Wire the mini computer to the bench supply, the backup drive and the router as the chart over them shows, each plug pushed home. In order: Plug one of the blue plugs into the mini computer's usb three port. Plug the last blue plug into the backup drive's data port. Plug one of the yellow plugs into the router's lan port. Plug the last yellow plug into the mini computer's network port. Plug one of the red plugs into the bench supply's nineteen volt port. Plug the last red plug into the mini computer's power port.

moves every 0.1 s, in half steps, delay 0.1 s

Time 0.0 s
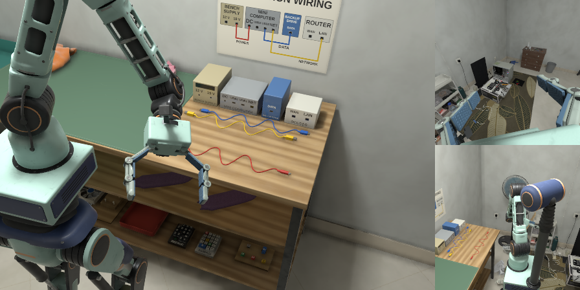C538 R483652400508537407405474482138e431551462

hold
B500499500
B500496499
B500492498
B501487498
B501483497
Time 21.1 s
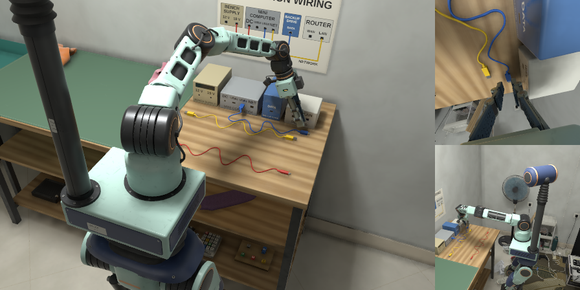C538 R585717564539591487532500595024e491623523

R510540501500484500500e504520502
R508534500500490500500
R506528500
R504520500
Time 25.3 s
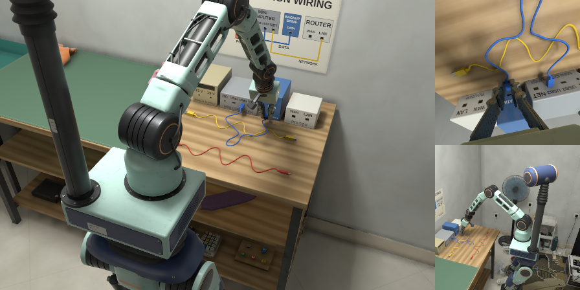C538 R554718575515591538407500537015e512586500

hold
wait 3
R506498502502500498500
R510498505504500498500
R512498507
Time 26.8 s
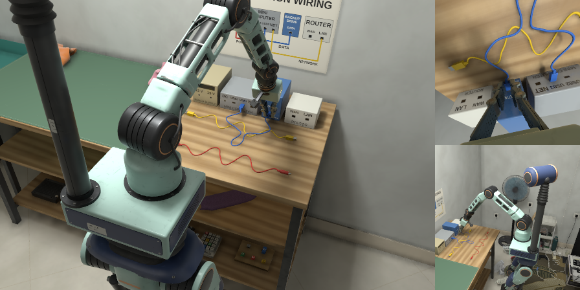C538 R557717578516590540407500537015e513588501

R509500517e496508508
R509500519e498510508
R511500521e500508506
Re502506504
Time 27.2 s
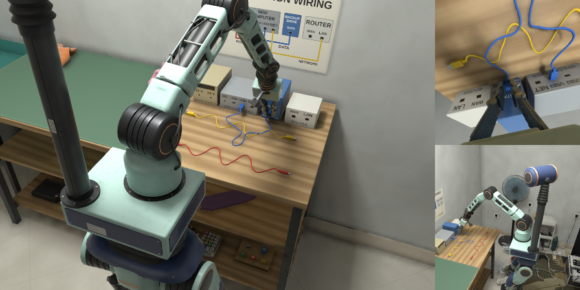C538 R558717580516591539407500537015e511589502

hold
R506500508
R504500502
R502500498
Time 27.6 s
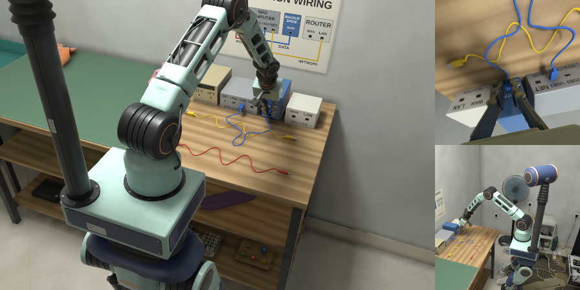C538 R558717580516591539407500537015e511589502

R500500496
hold
hold
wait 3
R500500496500500500514
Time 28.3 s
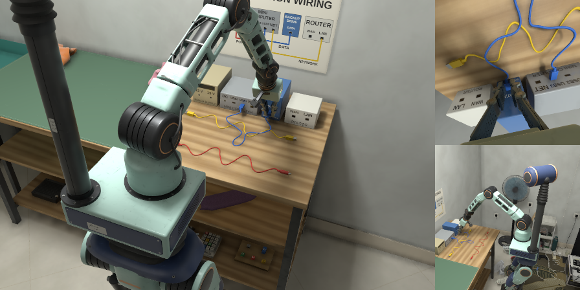C538 R558717580516590541407500537015e512588502

R500500496500500500510
hold
hold
R496490496
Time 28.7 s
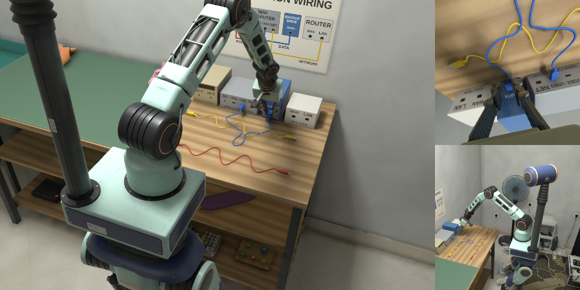C538 R558717579516590541407500537025e513588501

R493472488
R491460481500508498500
R491462479500520500500
R493470482500530502500
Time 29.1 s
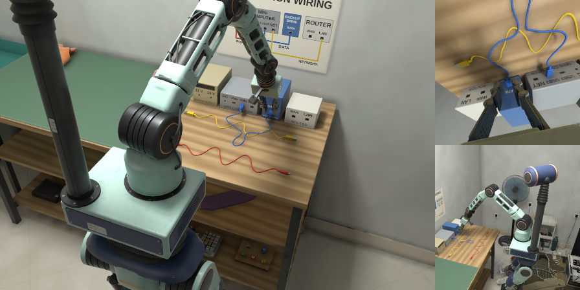C538 R557711576519590540409501541025e510583499

R497476482500534502500
R499478482500536500500
R501482478500538500500
R505486478500538500504
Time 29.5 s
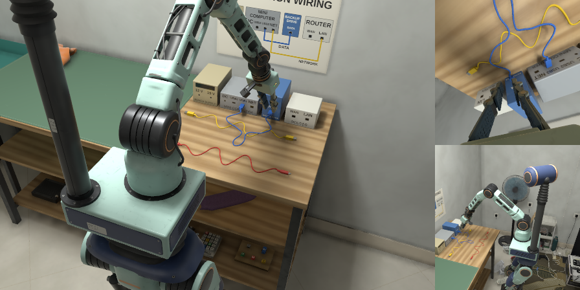C538 R556706572528590534422500563025e497579502

R509492479500538500500
R511496479500538500500
R513500477500536500500
R515500477500536500500
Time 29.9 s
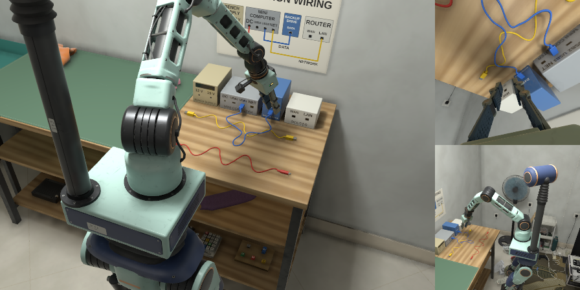C538 R558704568535590526440500580029e484580507

R517502479498536500500e448540531
R515506481498538500500
R515508481500538500500
R517508479500538500500
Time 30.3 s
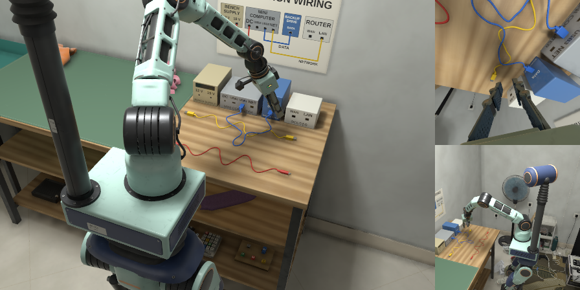C538 R562705562541590514468500595029e474588513

R519510481500536500500
R517514483500536500504
R517516485500536500500
R515518489500536500500
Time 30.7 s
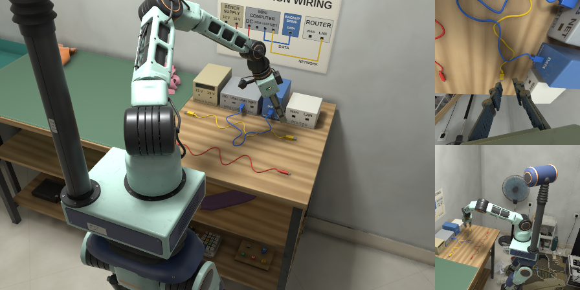C538 R566707558543590502495500600033e470597518

R515522491500536500500
R512524493500534500500
R510522495500530500500
R508520498500522498500
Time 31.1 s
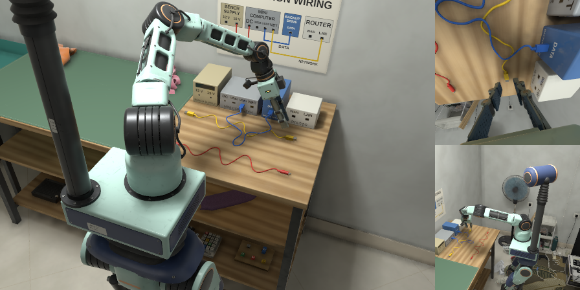C538 R568712556542590490521501598033e470609522

R506518500500516498503
R504516500500508500503
R502508498500502500495
hold
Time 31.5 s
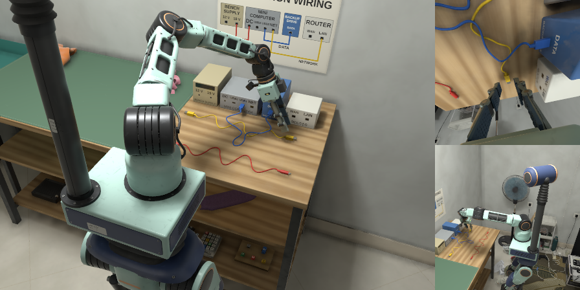C538 R570715556541590486531501595036e472615524

hold
hold
hold
R504512500502500502500
R508526498
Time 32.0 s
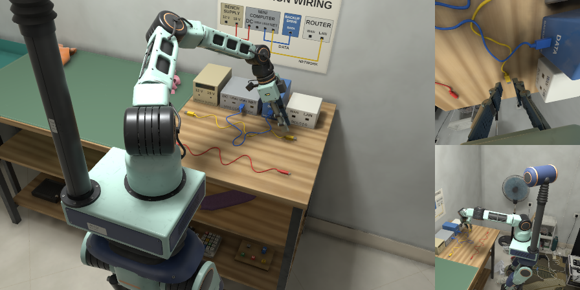C538 R570715556541590486531501595030e472615524

R512536497
R512538497
R510536497
R508528498
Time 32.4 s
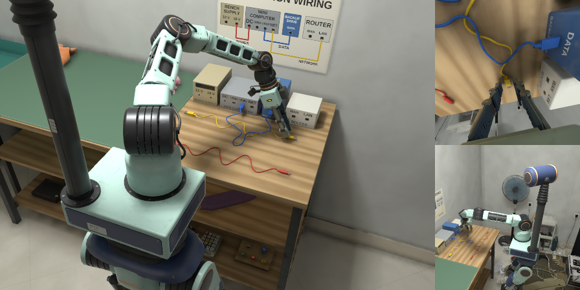C538 R572722555541590486531500595030e475619525

R506518500e506516502
R504510498e502512502
R502508500500498500500
hold
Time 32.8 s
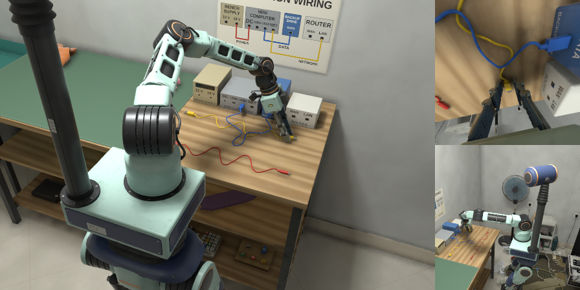C538 R573726555540590487531500595030e477622525

hold
R502508498502500500490
R502508498502500500490
R502508500500500500470
hold
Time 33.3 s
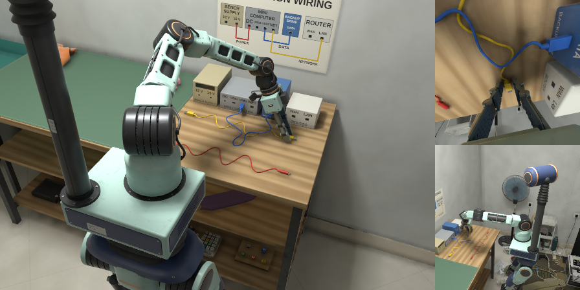C538 R572726555540591487531500595025e477622525

hold
hold
hold
hold
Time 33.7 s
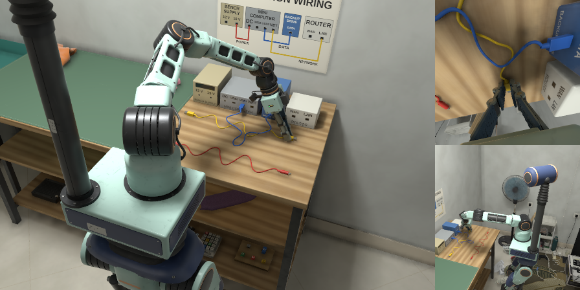C538 R573726555540591486531501595014e477622525

R500500502502496500500
R500488500502492500500
R500478500500484500500
R498474498498474500500
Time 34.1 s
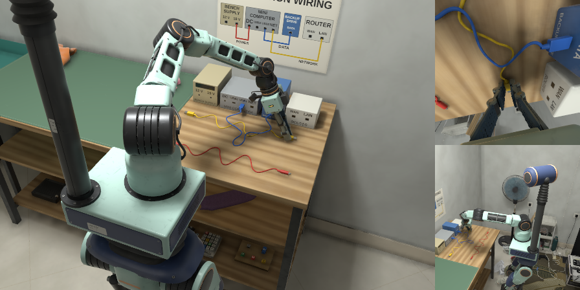C538 R573726555541591489528500596014e476620525

R498478496498468500500
R500480496500466500500
R502478496500466500500
R504478496498466502500
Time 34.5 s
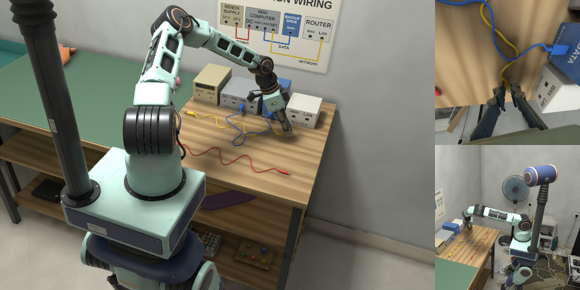C538 R573720555542590498506500600014e476609522

R504480498498466502500
R506480498500464500500
R508480498500464500500
R510482499500464502500
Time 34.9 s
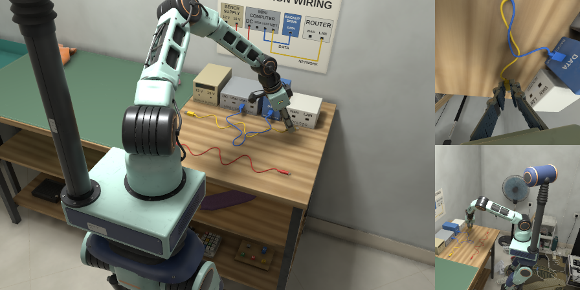C538 R574716554541591508480500598014e483597517

R514486499500464502500
R518486501500464500500e558464461
R520490503500464500500e560472462
R520494503500464500500e567478458
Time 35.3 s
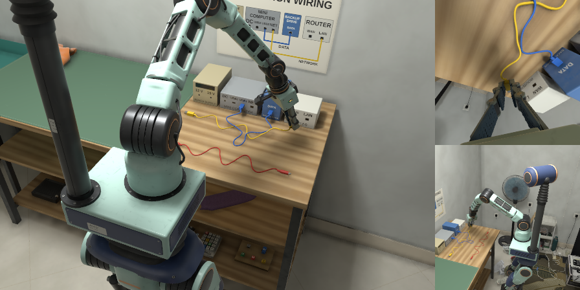C538 R577712554537591519454500589014e495587509

R522498503500464500500e571484454
R522500507500464500500e571492456
R519504509500464500500e569498458
R517508509500464500500e565504460
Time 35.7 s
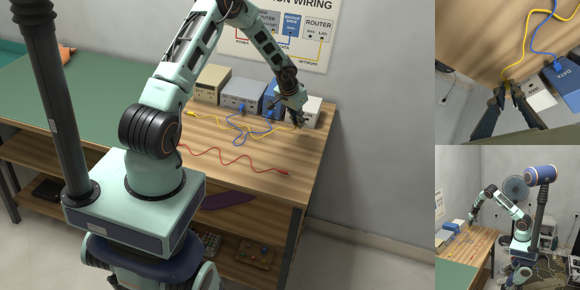C538 R581712555531591528432500573014e509584500

R515510509500464500500e560512464
R515512511500464500500e556516465
R511512511500468500500e550520471
R509510511500472500500
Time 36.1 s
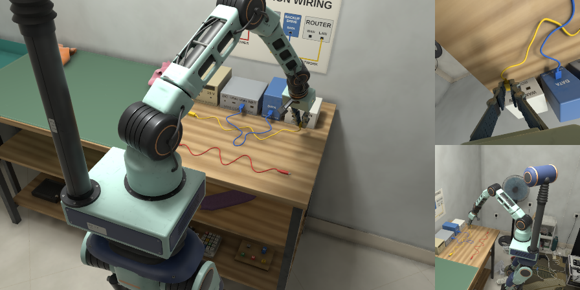C538 R584714558522591535415500552014e522586493

R507514512500478500500
R507518516500488500500
R505516512
hold
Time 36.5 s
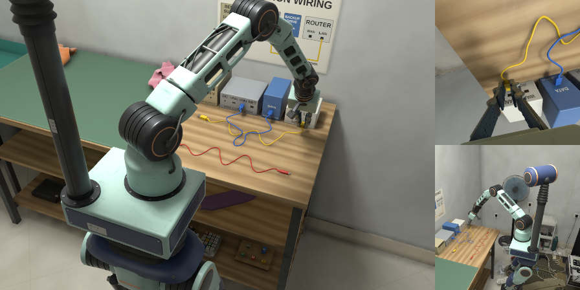C538 R586717561516591539408500538014e528591490

R500500502
hold
R500500500500498500500
hold
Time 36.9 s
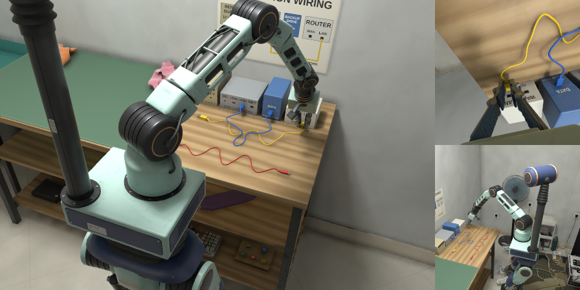C538 R586718562516591539407500538014e529592491

hold
hold
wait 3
R506500502
R512498505502500498500
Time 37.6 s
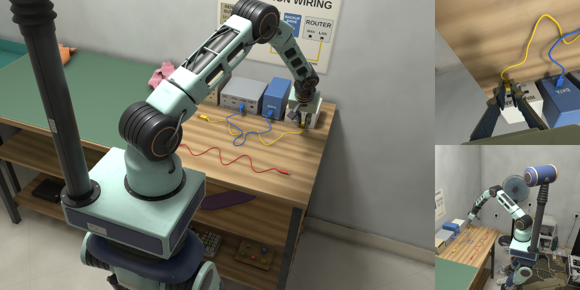C538 R587718561516591539407500537014e529592490

R511498509
R509500511502500500500
R507500510502500500500
R507500510
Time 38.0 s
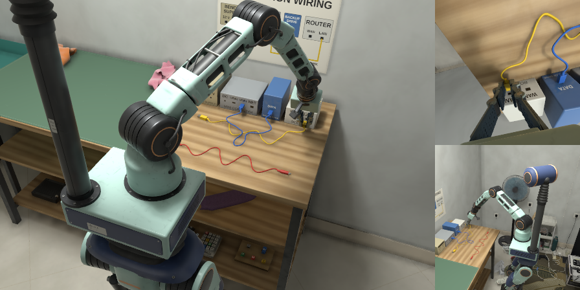C538 R589717563516590540407500537014e530593491

R505500510
R503500510
R503500510
R505498514
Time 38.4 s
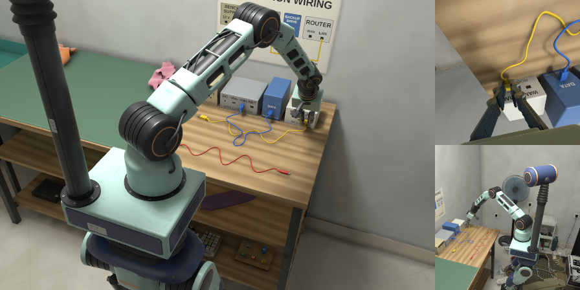C538 R590718565516590540407500537014e530595492

R507498516
R507498516
R507498516
R509498521
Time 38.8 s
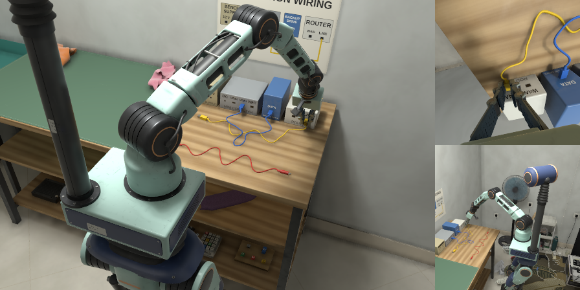C538 R591717567515591540407500537014e530597493

hold
hold
R504498506
R500498500
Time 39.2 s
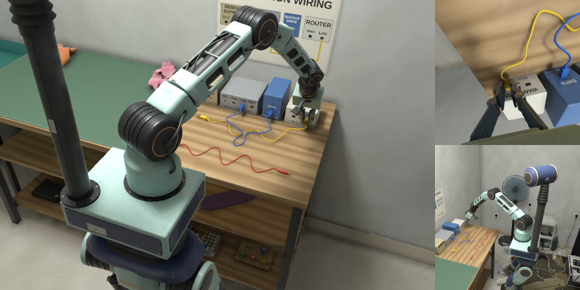C538 R591717568515591539407500537014e529598494

R498498496
R498498494
hold
hold
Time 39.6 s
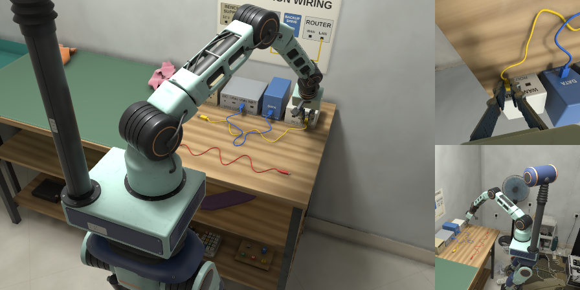C538 R591718568516590541407500537014e530597493

hold
hold
R498498494
hold
hold
R498498494500500500514
R498498494500500500510
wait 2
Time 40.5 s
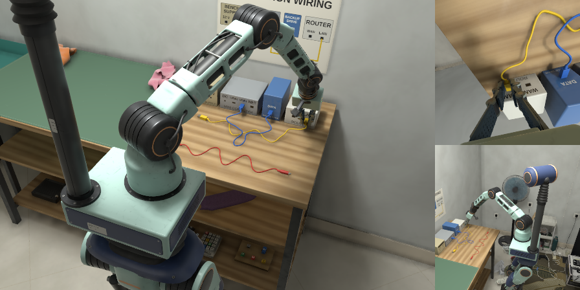C538 R591717567516590541407500537021e530596493

R498492496
R495474490
R483454483500492500500
R465446480498480500500
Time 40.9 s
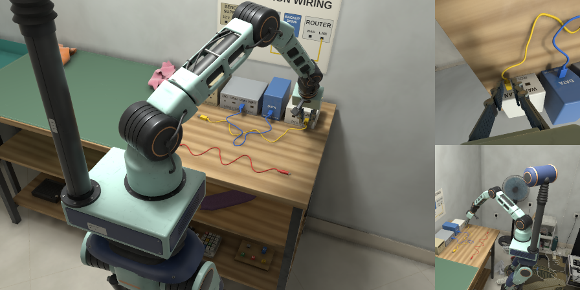C538 R590715566516590541407500537024e529594491

R447454485498472500500
R432470498498468502500
R421486509498464502504
R419496515498462500500
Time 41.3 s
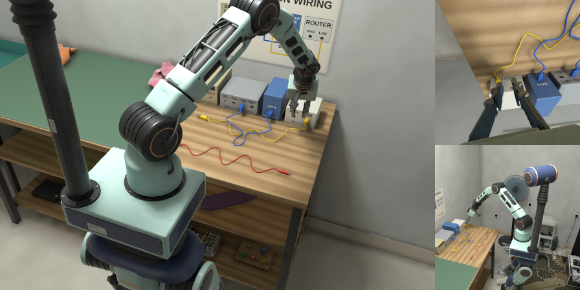C538 R580705563509590543402501519024e527583485

R419498517498464500500
R419498519498464502500
R419498519498464502500
R421500517498464500500
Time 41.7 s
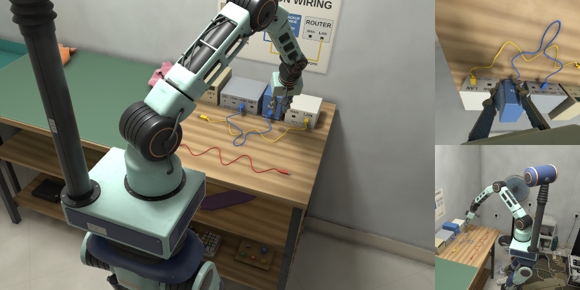C538 R562704567497590543400501492028e526581483

R419500519498464500500
R419502521500464502500e489500515
R419504521500464502500e489504517
R421506519498464500500
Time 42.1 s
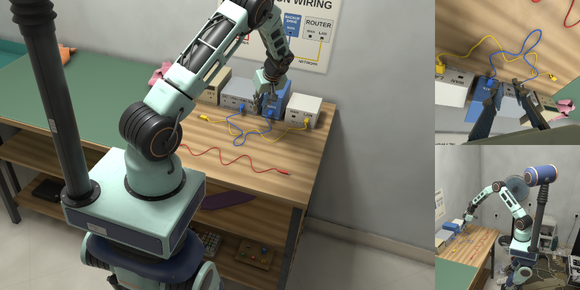C538 R544704571486591540406501465028e523580485

R421508521498464500504
R421508521498464500500
R420508523500464500500
R418508523500464500500
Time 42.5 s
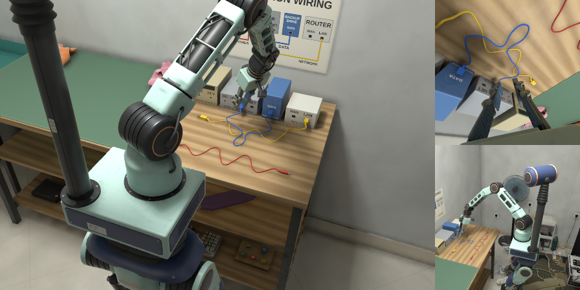C538 R527705575476591534419500441032e521582490

R419512521498464500500
R418512523498464500500
R427520522500466500500
R441528520500470500503
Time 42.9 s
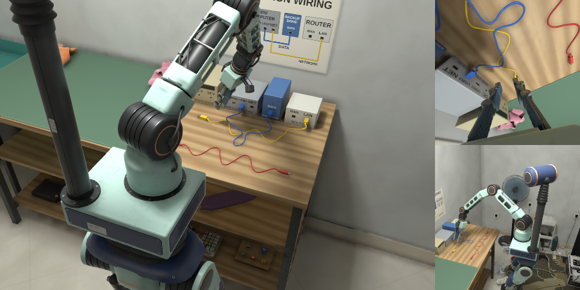C538 R509707580468591526438500422032e517585496

R461534514500480500503
R477532509500490500500
R492522504500496500496
R498510500
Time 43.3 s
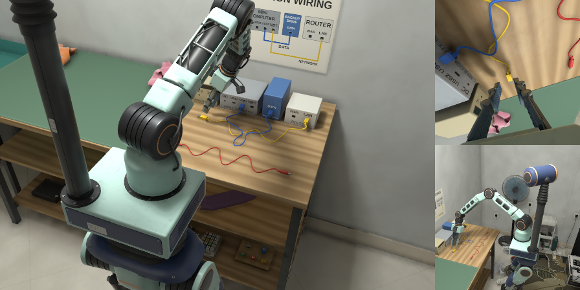C538 R500714583464591520451500413035e516592502

R500502500
hold
hold
hold
R494518498
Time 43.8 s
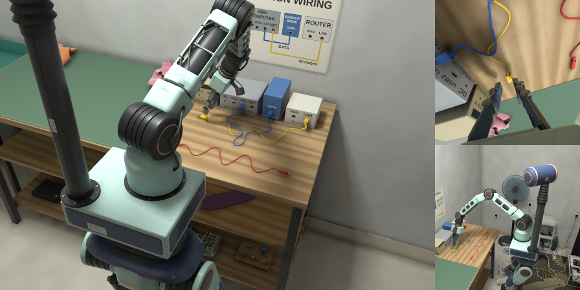C538 R500715583464591520452500412031e516593502

R488536497500502502500
R486544499
R490538501
R492528502
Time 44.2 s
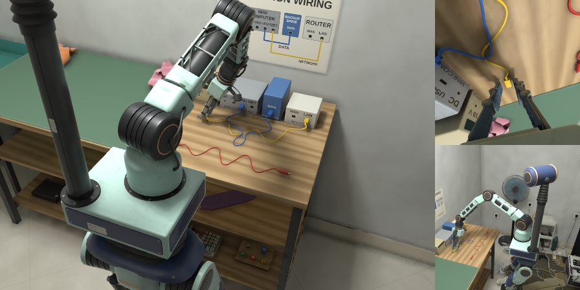C538 R497722583463591520451499413031e516597504

R496516502
hold
R498508500
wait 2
R498508502502500500469
hold
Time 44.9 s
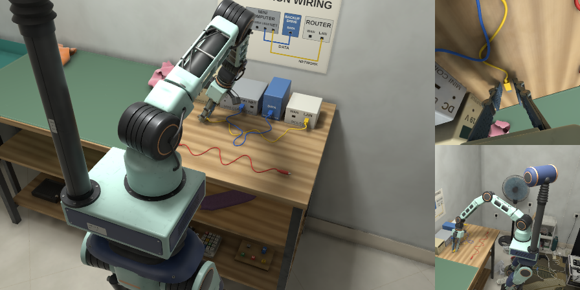C538 R497725583464591520451499413031e516599505

hold
hold
R502506502
hold
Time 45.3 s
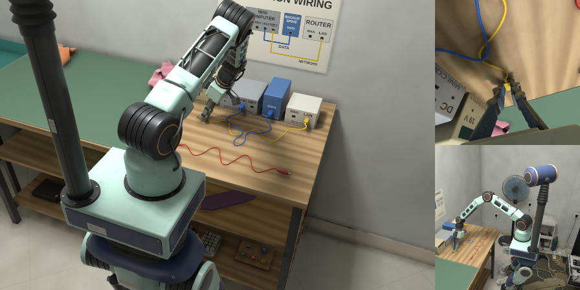C538 R496725583463591520451500413014e517599505

R502496502500504498500
R500480500500510498500
R500462498500518500500
R504456496500526500500
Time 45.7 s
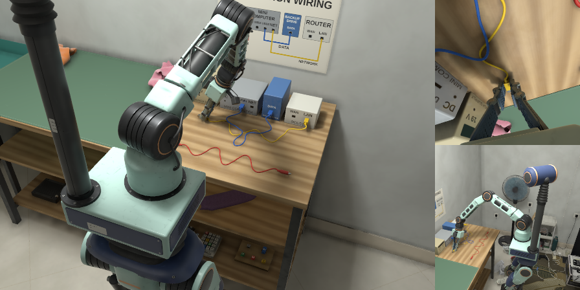C538 R496723583465591522448500415014e516597505

R510456497500532502500
R516460495500534502500
R526466494500536500500
R535474492502538500500
